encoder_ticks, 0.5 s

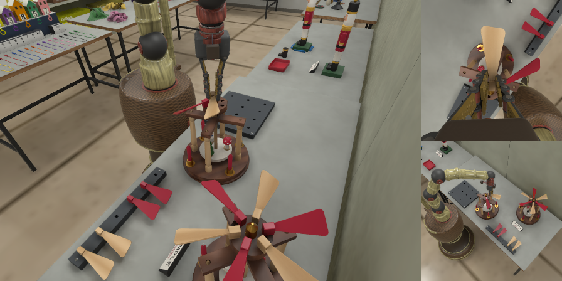R joints 30 1 22 90 0 68 29, 484 -259 331, -1 1 -100, -85 -52 1, 15. Torso joints 194. Base. Camera 814 -846 726, -38 65 -66, 87 48 -3
2389,2055,2304,3073,2050,2818,2374,15,194,0,0,2048

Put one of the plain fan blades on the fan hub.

2383,2054,2312,3083,2051,2803,2403,0,194,0,0,2048
